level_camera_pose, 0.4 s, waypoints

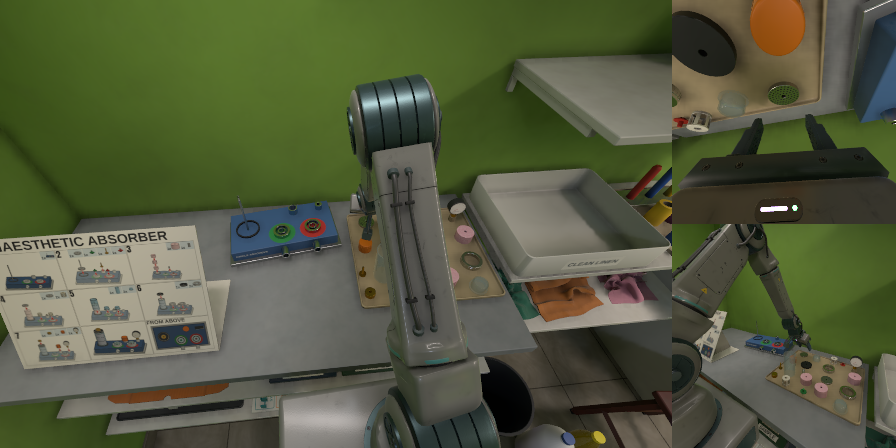R 98 660 670, 4 80 60, -100 -1 8, 61. Base. Camera 723, 0 73 68, 100 0 0
R525665418504580560400499508061 B500500500

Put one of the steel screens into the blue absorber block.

R524675417
